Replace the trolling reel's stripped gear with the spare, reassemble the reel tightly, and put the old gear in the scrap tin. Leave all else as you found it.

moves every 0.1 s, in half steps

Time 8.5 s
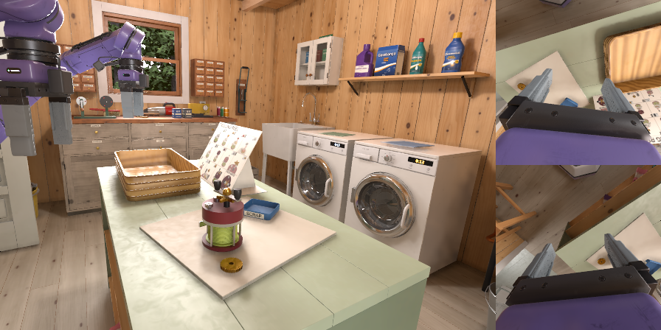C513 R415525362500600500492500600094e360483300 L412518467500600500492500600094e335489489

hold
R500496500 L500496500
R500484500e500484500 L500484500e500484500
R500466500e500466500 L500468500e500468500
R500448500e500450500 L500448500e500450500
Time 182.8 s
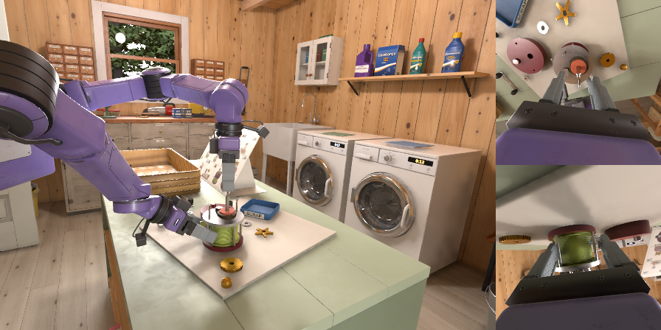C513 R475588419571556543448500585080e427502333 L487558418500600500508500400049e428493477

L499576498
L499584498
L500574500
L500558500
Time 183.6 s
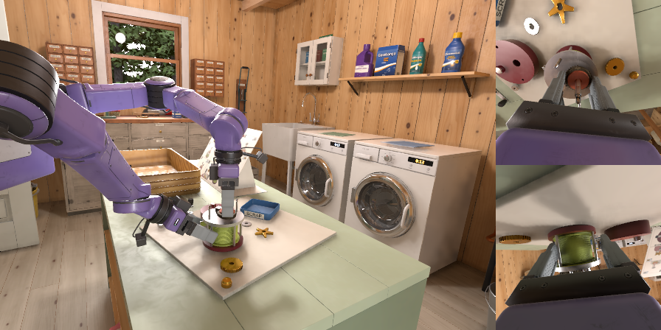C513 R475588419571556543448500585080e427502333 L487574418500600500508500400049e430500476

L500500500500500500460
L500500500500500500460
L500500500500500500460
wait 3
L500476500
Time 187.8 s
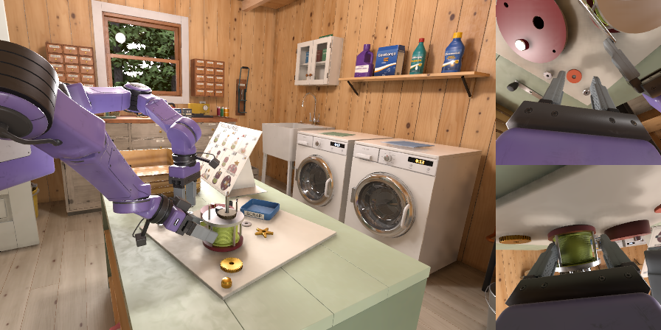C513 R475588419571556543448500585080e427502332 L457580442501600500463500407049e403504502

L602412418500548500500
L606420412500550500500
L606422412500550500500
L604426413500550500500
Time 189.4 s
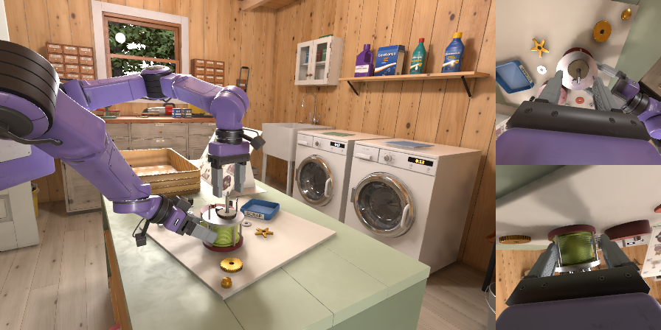C513 R475588419571556543448500585080e427502333 L488563417500600500423500437057e429492475

L500572500
L500568500
L500556500
L499542498
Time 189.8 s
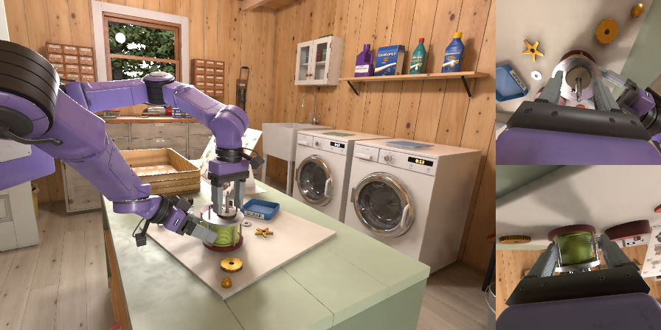C513 R475588419571556543448500585080e427502333 L488572417500600500423500436057e431497475

L499524498
hold
hold
hold
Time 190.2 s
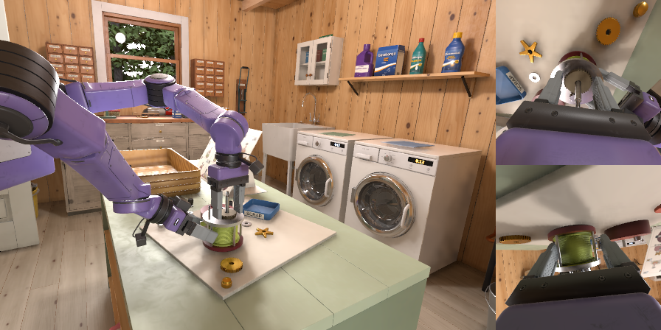C513 R475588419571556543448500585080e427502333 L488575417500600500423500437057e431498475

L500500500500500500460
L500500500500500500460
L500500500500500500460
L500500500500500500490
L500500500500500500490
L500500500500500500490
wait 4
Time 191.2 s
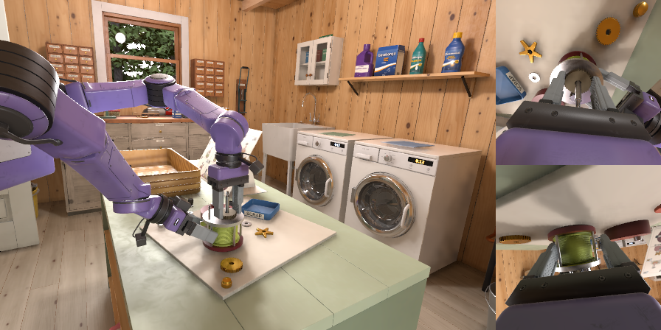C513 R475588419571556543448500585080e427502333 L488575417500600500423500437048e431498475

L500474500
L500446500
L500414500
L500400500
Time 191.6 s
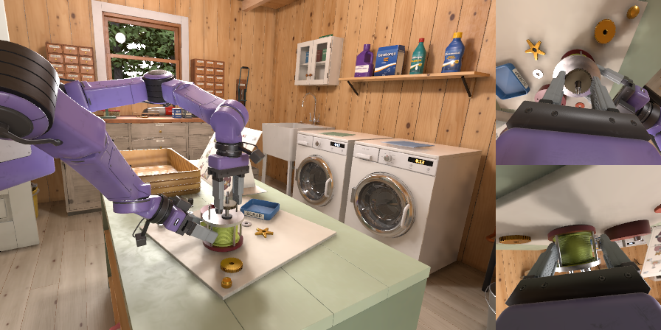C513 R475588419571556543448500585080e427502333 L488567417500600500423500437048e430495475

L500394500
L504398498
L516434486501494502500
L533480475501488502500
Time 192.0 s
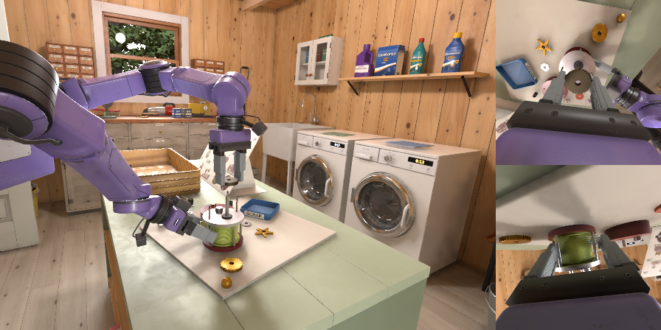C513 R475588419571556543448500585080e427502333 L489553417500600500424500435048e428488475

L551540462501480502500
L562586453500478500500
L569614448499476498500
L569626448499476498500
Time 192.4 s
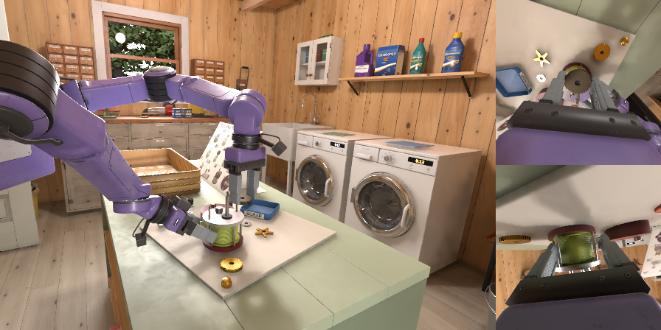C513 R475588419571556543448500585080e427502333 L498563411499600500431499428048e435494464

L567630449499476498500
L562632451501478497500
L545626463500482496500
L527616477
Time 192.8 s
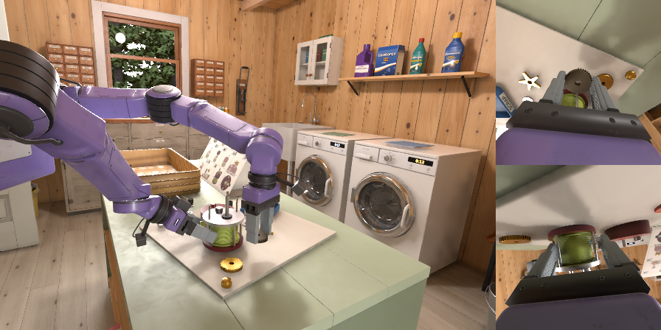C513 R475588419571556543448500585080e427502333 L508586402499600500441499419048e441507448

L513590490
L505566498499498498500
L502538499
hold
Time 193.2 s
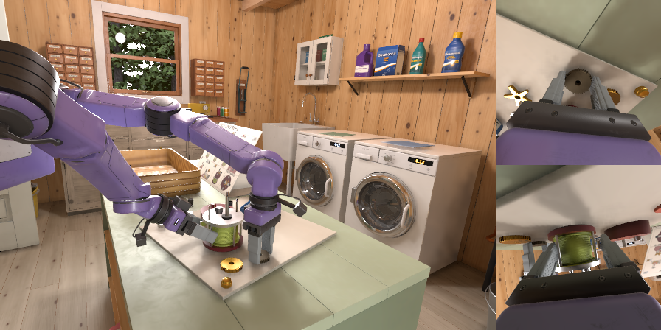C513 R475588419571556543448500585080e427502333 L510596402500600500442500418048e441515443

hold
hold
L500502500500500500510
L500502500500500500508
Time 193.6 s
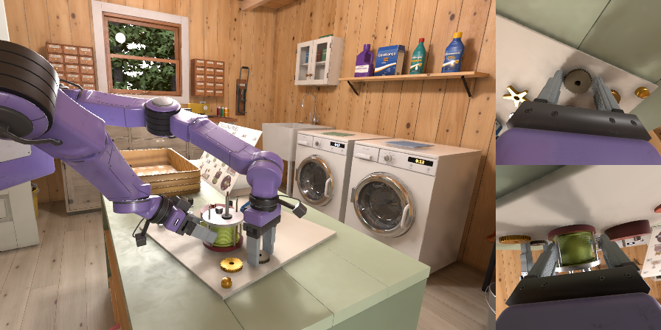C513 R475588419571556543448500585080e427502333 L509597402500600500442500418058e441516443

hold
hold
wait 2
L500480500
L495462498500502500500
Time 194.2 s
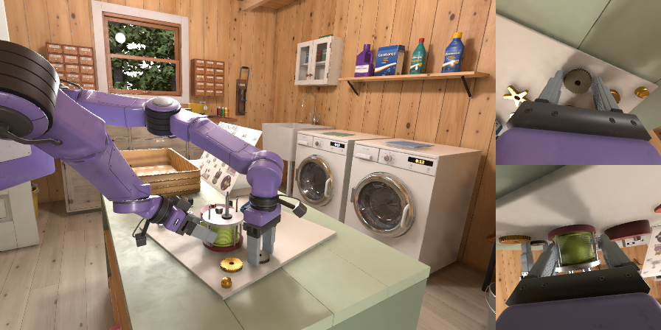C513 R475588419571556543448500585080e427502333 L510596402500600500442500418056e441516443

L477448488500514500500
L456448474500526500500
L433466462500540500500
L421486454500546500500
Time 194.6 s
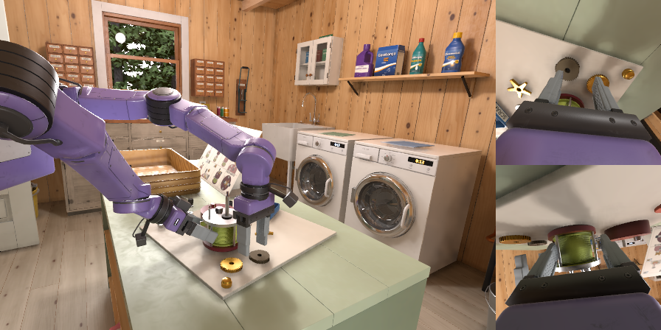C513 R475588419571556543448500585080e427502333 L503588398501600500431500428056e441509448

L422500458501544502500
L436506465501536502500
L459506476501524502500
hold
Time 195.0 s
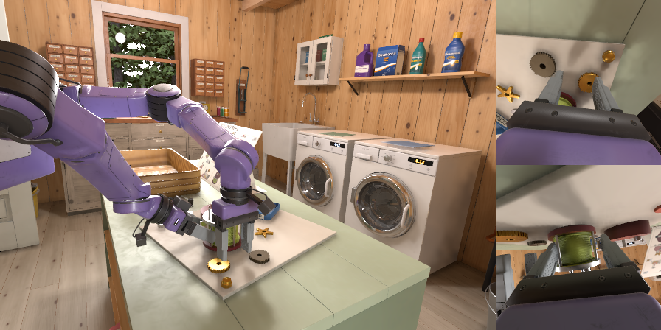C513 R475588419571556543448500585080e427502333 L493589392500600500418500442056e440507451

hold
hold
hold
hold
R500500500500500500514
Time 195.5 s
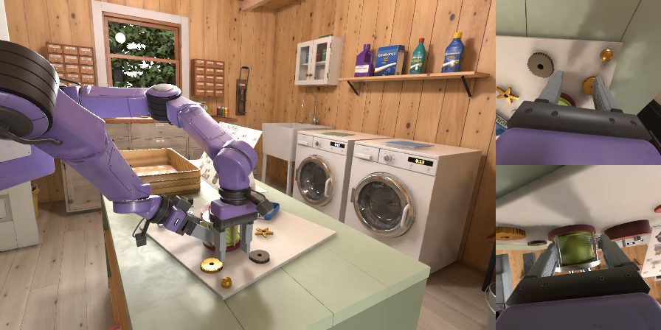C513 R475588419571556543448500585080e427502333 L493589392500600500418500443056e440507451

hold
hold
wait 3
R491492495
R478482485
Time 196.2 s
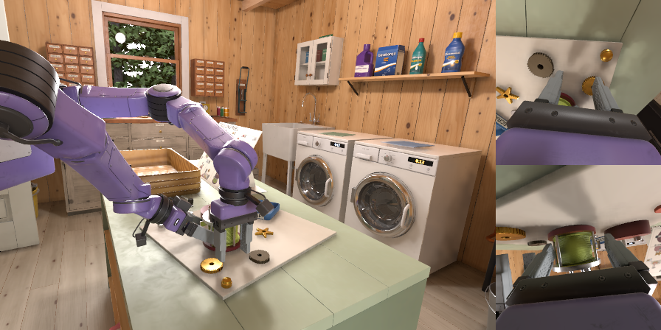C513 R475588419571556543448500585094e427502332 L493589392500600500418500443056e440507451

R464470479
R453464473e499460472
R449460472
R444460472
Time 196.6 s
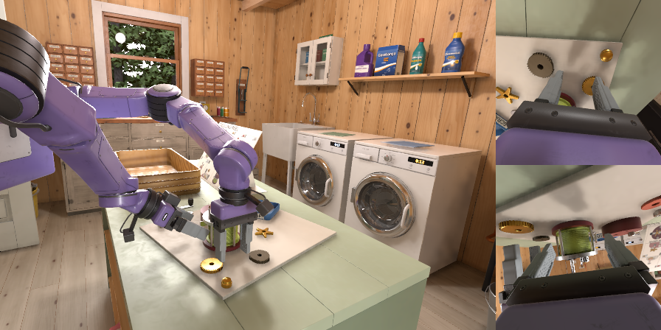C513 R468583415571556543448500585094e427496329 L493589392500600500418500443056e440507451

R438456473 L500498500
R430452474
R424450477 L487498499500508500500
R428454479 L465500496500522500500
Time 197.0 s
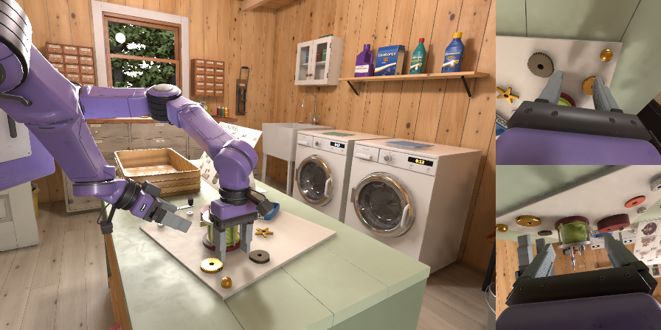C513 R458576411570556543448500585094e425487326 L492589392500600500417500444056e440507452

R443464484 L445500494500536500500
R465480489e493480494 L431500493500544500500
Re498496496 L439500496500538500500
L462500497
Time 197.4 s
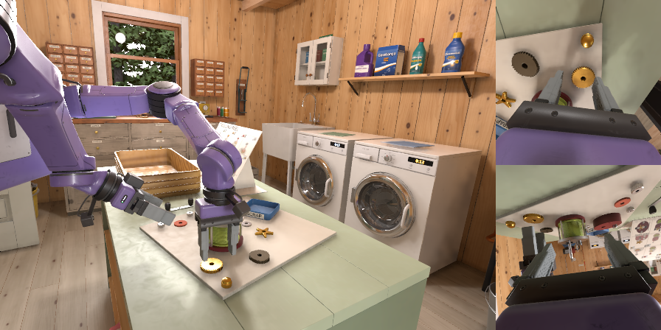C513 R450571408571556543448500585094e424483325 L483589391500600500408500462056e439504456

L482500499500512500500
hold
hold
hold
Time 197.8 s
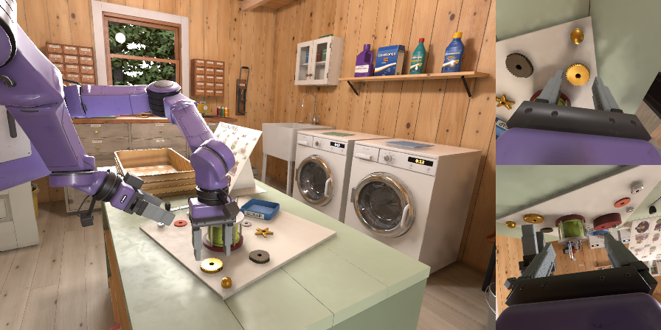C513 R450571408571556543448500585094e424483325 L481589391500600500406500467056e439504457

L500518500
L500536500
L498546501
L500540500
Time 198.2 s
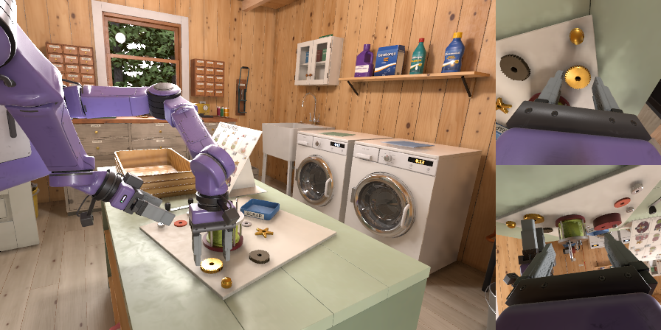C513 R450571408571556543448500585094e424483325 L481592391500600500406500467056e439506456

L498526501
hold
hold
hold
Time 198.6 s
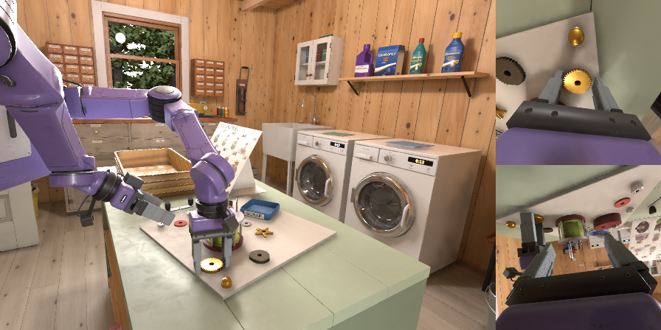C513 R450571408571556543448500585094e424483325 L481596391500600500406500467056e439508456

L500500500500500500460
L500500500500500500460
L500500500500500500460
L500500500500500500490
L500500500500500500490
L500500500500500500490
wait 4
L500474500
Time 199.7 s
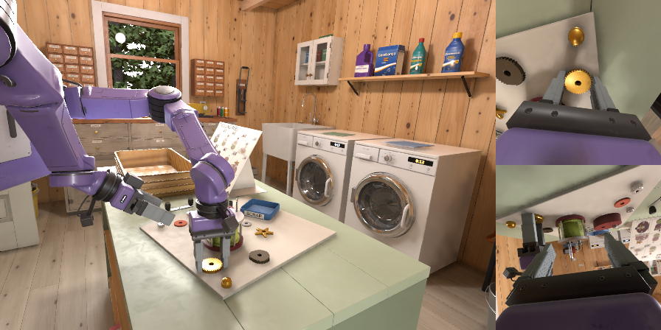C513 R450571408571556543448500585094e424483325 L481596391500600500406500467048e439508456

L500446500
L503406501e493458518
R501500502 L502378504500498500500
R517508504500502500500 L505362515500494500500
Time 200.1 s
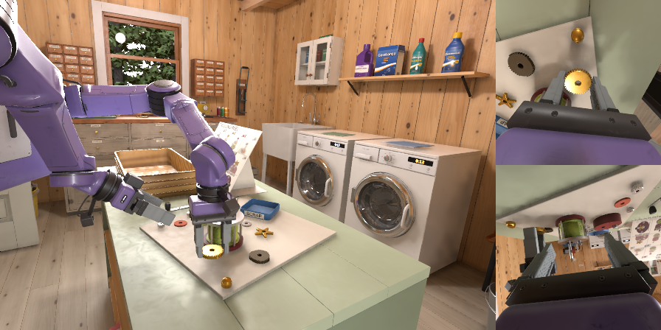C513 R450571408571556543448500585094e424483325 L481585391501600500406500467048e438502458

R536518506500504500500 L508360534501486502500
R553530512 L516372561501476502500
R562536517500504500500 L524388585501468502500
R561538519500504500500 L529406605501460502500
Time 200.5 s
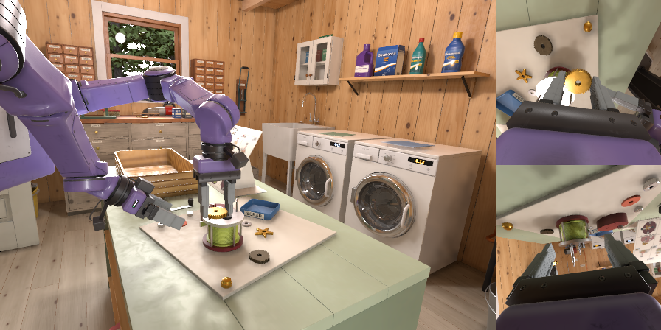C513 R457575410571556542450500586094e425487326 L483564399500600500410500457048e434492465

R553536521 L530424613501458502500
R535524515 L526458598500462500500
L520490574500472500500
L511508545
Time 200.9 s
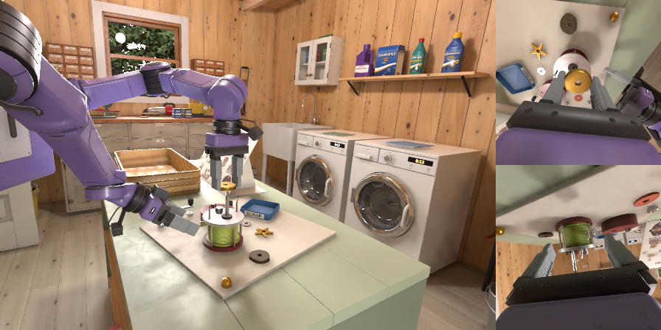C513 R464580413572556541451500587094e426492329 L487555415500600499421500439048e429489474

L505508522500492500500
hold
hold
L500500500
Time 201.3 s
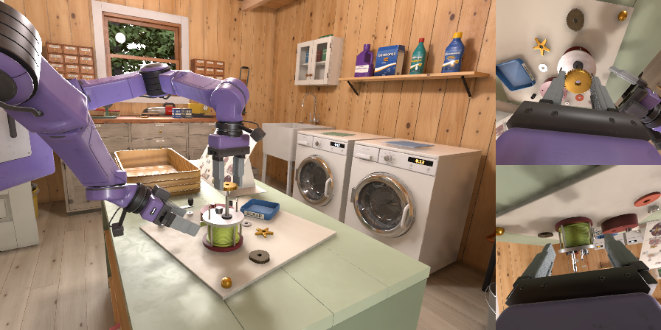C513 R464580413572556541451500587094e426492329 L488557417500600499423500436048e428490476

hold
R503504503500498500500
R511512506500496500500
R523520512
R533526516500496500500
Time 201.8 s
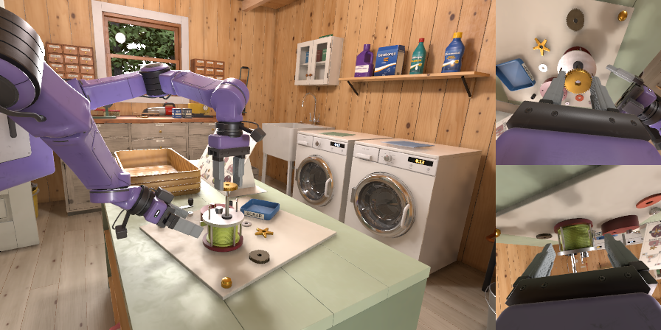C513 R466582414571556542449500586094e426494329 L488557417500600499423500436048e428490476

R537530521
R540532522
R537528519
R531524517e503538512
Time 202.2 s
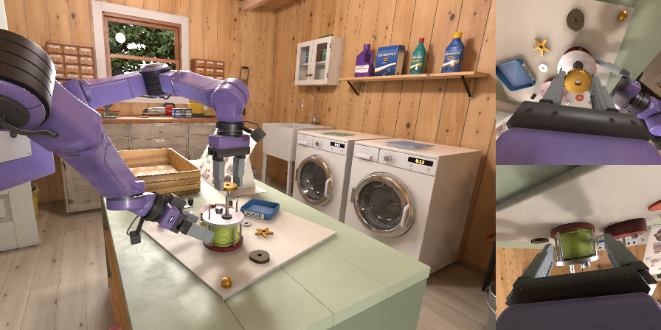C513 R473587418571556542449500586094e427499332 L488557417500600499423500436048e428490476

R521516513
hold
hold
hold
R500500500
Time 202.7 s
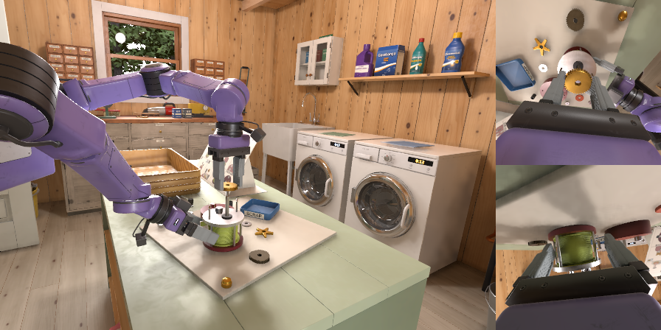C513 R475588419571556542448500586094e427503332 L488557417500600499423500436048e428490476

R500500500500500500460
R502500499500500500460
R500500500500500500460
R500500500500500500490
R500500500500500500490
R500500500500500500490
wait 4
L500504500
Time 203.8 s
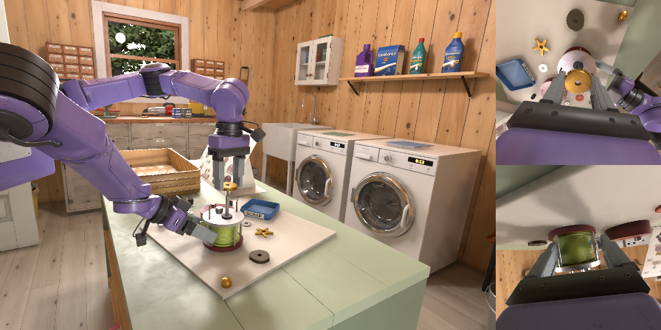C513 R475588419571556543448500586080e427503332 L488557417500600499423500436048e428490476

L502510499
L502520499
L499526498
L499532498
